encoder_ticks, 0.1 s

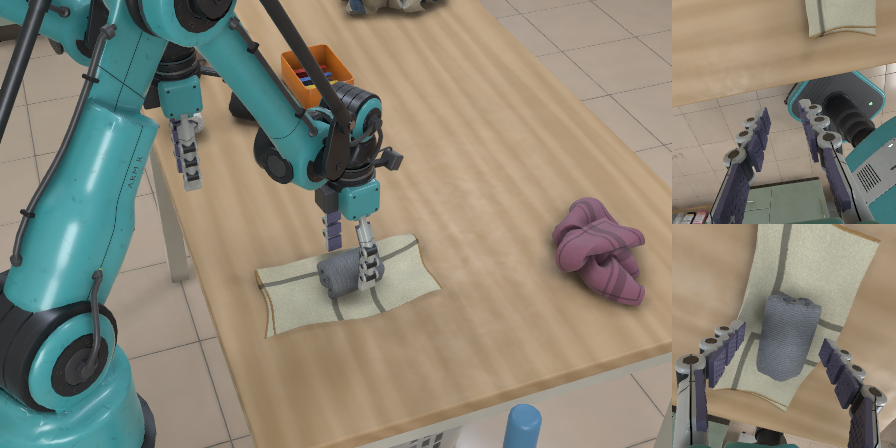R joints 12 38 149 0 90 23, 508 -282 48, 0 0 -100, -58 -82 0, 85. L joints -29 21 128 0 90 -15, 455 -55 180, 0 0 -100, -70 -72 0, 34. Torso joints 181. Camera -363 -686 937, 68 33 -65, 43 -90 -1
2186,2482,3744,2046,3073,2313,85,1721,2282,3505,2050,3070,1873,34,181

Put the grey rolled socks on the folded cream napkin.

2185,2400,3656,2046,3072,2314,84,1721,2282,3505,2050,3070,1874,34,181
